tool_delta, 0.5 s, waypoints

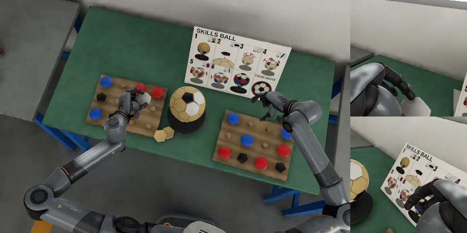R 331 1282 472, -41 91 -10, -24 0 97, 40, tips 17 7 124, 27 85 125, 6 44 75, -13 40 67. L -136 1336 536, 61 71 35, 44 6 -89, 20, tips 16 -21 123, 26 -71 125, 6 -45 64, -14 -42 57. Base. Camera 2334, 0 95 33, 100 0 0

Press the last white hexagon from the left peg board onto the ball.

R500500500500500500501t500500500i500500500m500500500r500500500 L539559498500513506485t501492499i500508498m500500501r500500501
